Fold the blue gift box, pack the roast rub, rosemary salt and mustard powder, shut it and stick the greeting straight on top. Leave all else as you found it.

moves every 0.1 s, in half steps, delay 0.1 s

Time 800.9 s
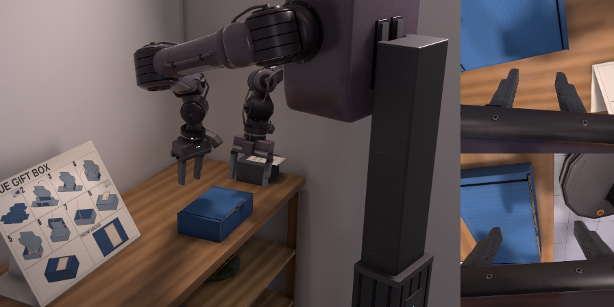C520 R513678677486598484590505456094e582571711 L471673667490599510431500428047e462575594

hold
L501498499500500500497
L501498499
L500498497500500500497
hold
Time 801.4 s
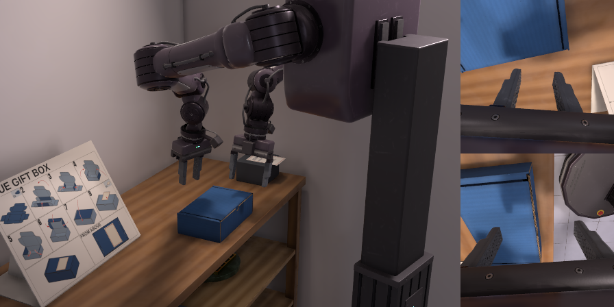C520 R513678677486598484590505456094e582571711 L471673667490599509431500428038e462575594

L500498497500500500497
hold
L503498497501500501497
hold
L500500497500500500497
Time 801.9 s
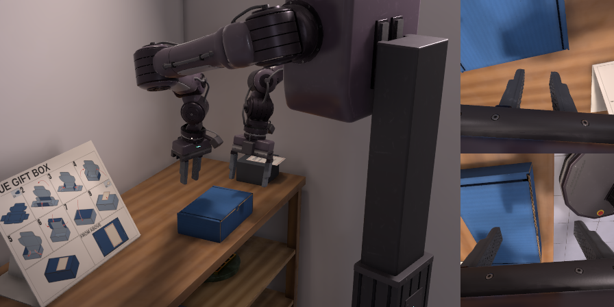C520 R513678677486598484590505456094e582571711 L472673667490599510431500428032e462575594

hold
R501498499500500500497 L500498497500500500497
R501498501498500504500
R502498509499500511500
R503498519499500520500 L503498497
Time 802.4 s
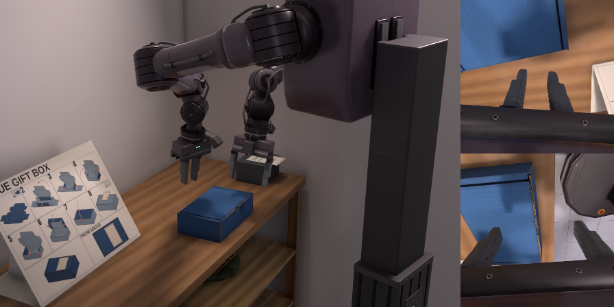C520 R513678677484597483590507456094e583571711 L471673667490599510431500428026e462575594

R504498531498500528500
R502498541499500535497
R501500550499500538500
R499504559501498537497
R496506571503498537500
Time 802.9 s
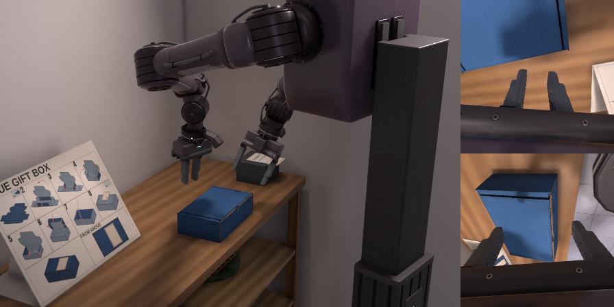C520 R514678688456588482584533456085e601571713 L472673667490599510431500428026e462575594

R495510582509500537497
R497518591512502535500
R503524597514504533497
R510528598518508532500e503532489
R520528595521510530497e499536487
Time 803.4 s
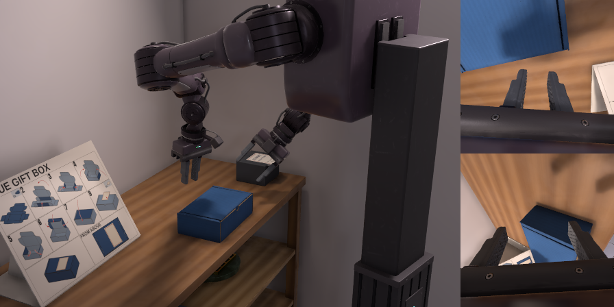C520 R514683713430571491568562461079e612575711 L472673667490599510431500428026e462575594

R528526585523514525500
R537524574524516524497
R543520563524518524500
R551514554524520521497
R555508544524522521500
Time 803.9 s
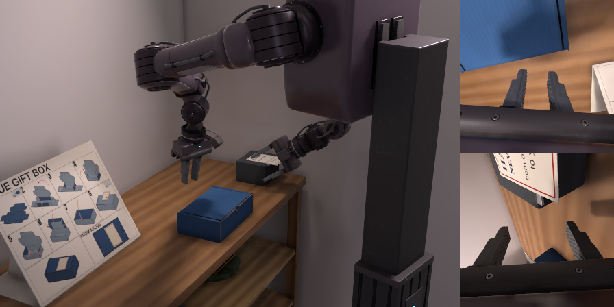C520 R524690735416552516546583469070e614586706 L472673667490599510431500428026e462575594

R560502535524520521497
R566496527524520521500
R570488518524520521497
R573484513524520521500
R562482507519516518497
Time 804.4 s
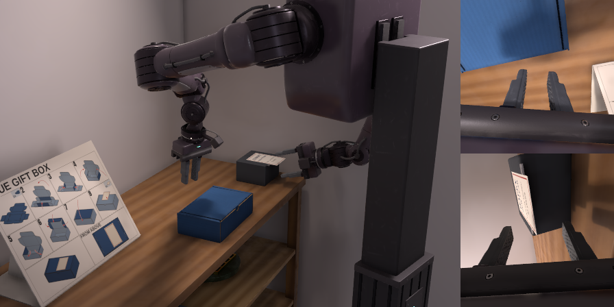C520 R542690744414529541524596484064e619599696 L472673667490599510431500428026e462575594

R547484501515512514500
R526490499509508508497
R510496496
R501496499501500501497
hold
